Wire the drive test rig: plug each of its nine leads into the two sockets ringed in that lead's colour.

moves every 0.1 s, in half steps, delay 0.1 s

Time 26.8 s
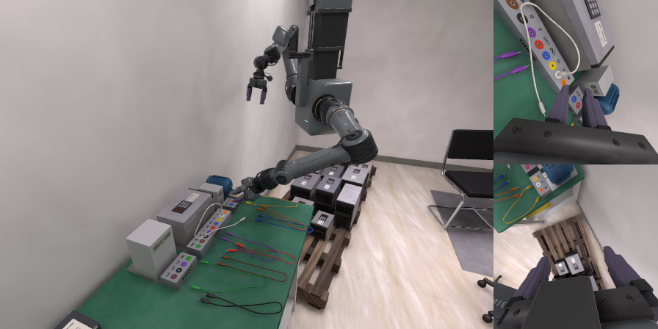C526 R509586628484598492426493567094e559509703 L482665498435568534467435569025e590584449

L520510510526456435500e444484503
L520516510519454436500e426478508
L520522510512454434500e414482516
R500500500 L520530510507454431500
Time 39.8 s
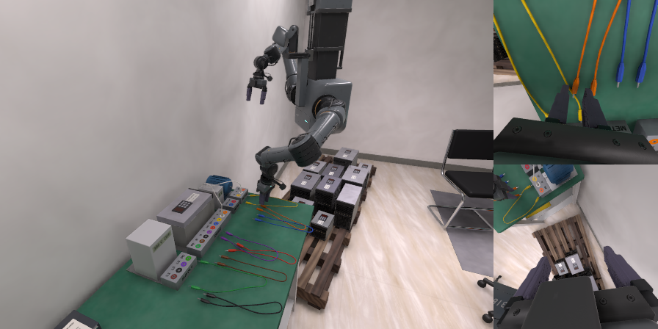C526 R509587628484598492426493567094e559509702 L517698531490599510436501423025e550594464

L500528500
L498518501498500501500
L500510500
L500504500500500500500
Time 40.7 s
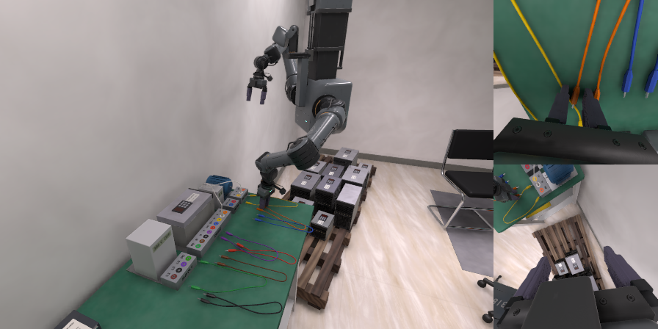C526 R509586628484598492426493567094e559509703 L517703531489599509436500423025e549597465

hold
hold
hold
hold
L499472496501506502500
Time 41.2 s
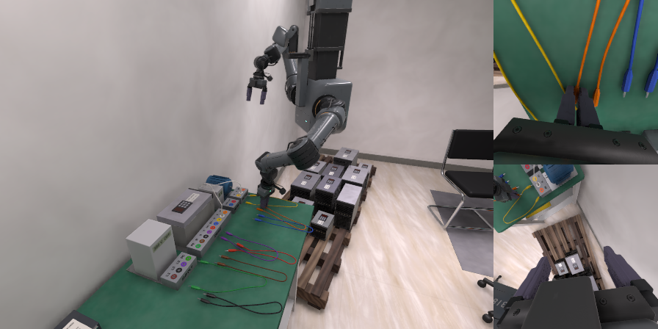C526 R509586628484598492426493567094e559509703 L517703531489599509436500423010e549597465

L497444491501514508500
L494432477500536519500e548454463
L492434465498556530500
L487446458495564538500
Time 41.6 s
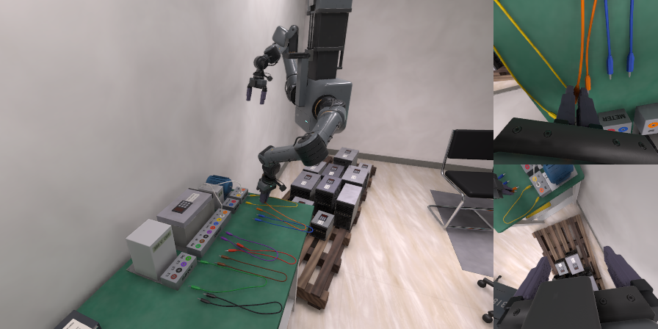C526 R509586628484598492426493567094e559509703 L515689527478597513419490442010e560589457

L486462456492566541500
L479470454488568545500
L472472451483568547500
L463472443477566549500
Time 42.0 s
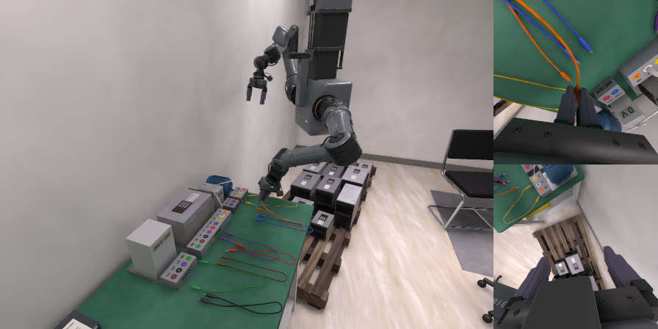C526 R509587628484598492426493567094e559509703 L511682517457588521410458490010e585586450

L454474438473564550500
L448474432470562551500
L441474430467558555500
L437474438465554555500
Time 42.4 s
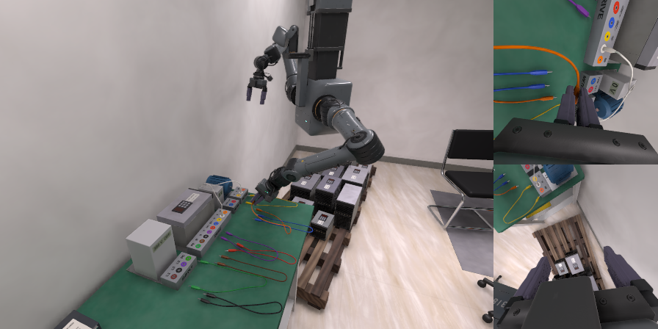C526 R509586628484598492426493567094e559509703 L500676502437572528439431539010e598585449

L437476448460550555500
L436480466456546556500
L438482486453542557500
L439486509451538558500e446520503
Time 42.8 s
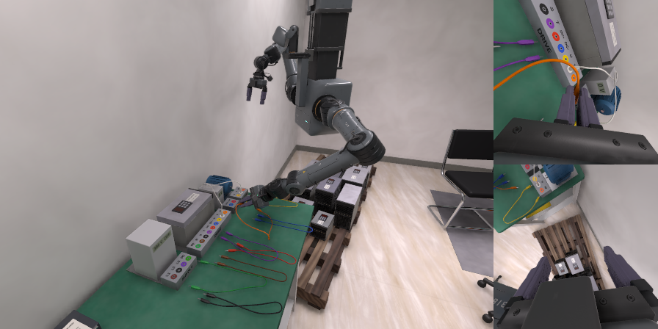C526 R509586628484598492426493567094e559509703 L488672494423555533482432571010e597586449

L442490527449534559500e430524506
L441494543448528561500
L444506552447524560500
L453534551453518551500e422576532
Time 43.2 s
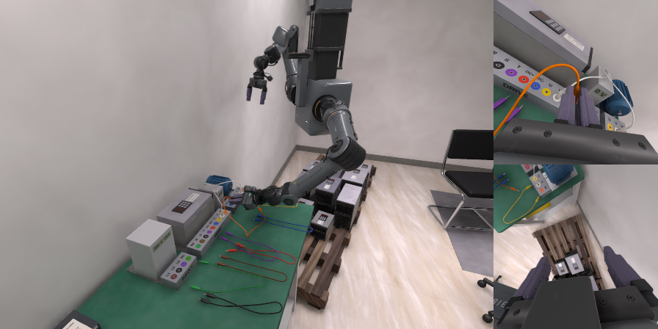C526 R509586628484598492426493567094e559509702 L473671502412528537530473592010e578594452

L462556541461512544500
L480560526476506528500
L491548512490502512500
L496528501
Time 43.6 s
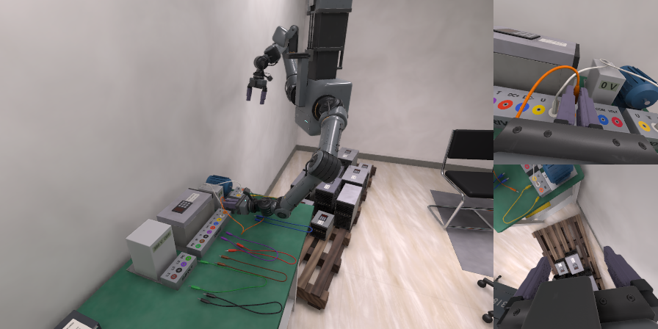C526 R509586629484598492426493567094e559509702 L468681509409516538539499592010e568608459

L499510498
hold
hold
L500506500
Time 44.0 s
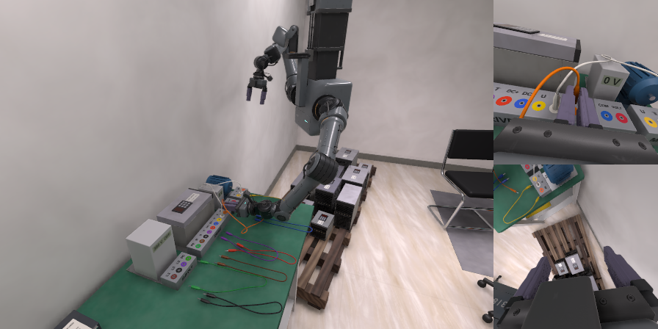C526 R509586628484598492426493567094e559509702 L468684508409516538538500592010e566611461

L500512500
L500514500
L502514499
L504514501
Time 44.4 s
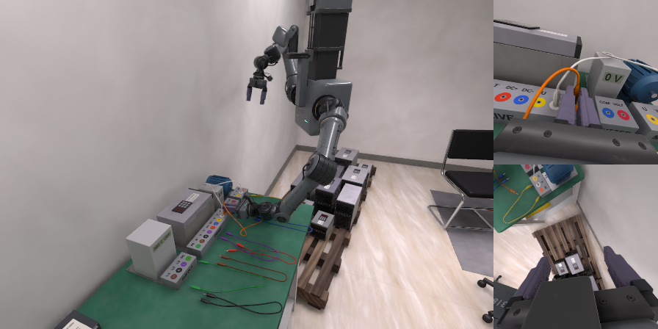C526 R509586628484598492426493567094e559509703 L468686508409516538539500592010e566612461

L507516502
hold
hold
L507506502
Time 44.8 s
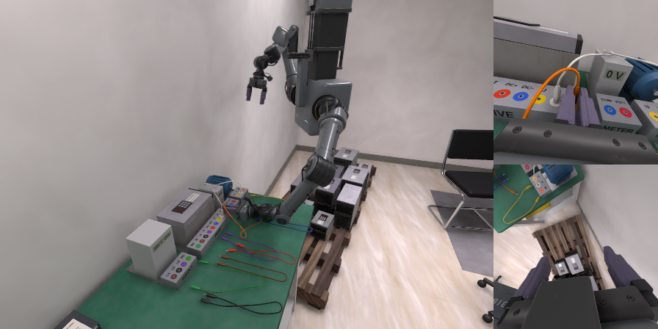C526 R509586628483598492426493567094e559509703 L468688508409515538538500592010e566614463

hold
hold
L505514502
L503524501499500496500
L505526502498500494500
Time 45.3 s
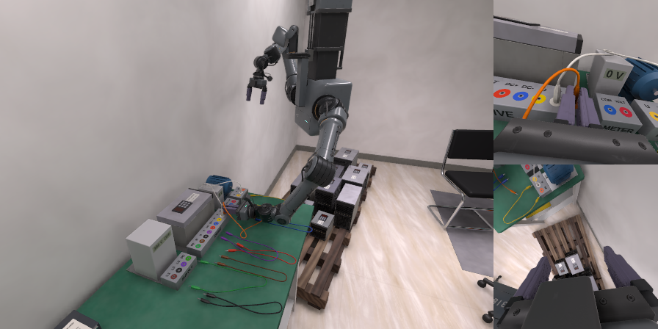C526 R509586628483598492426493567094e559509703 L468688508409515538538500592010e565615463

L507528502
hold
L507528502497498492500
L505520502498498494500
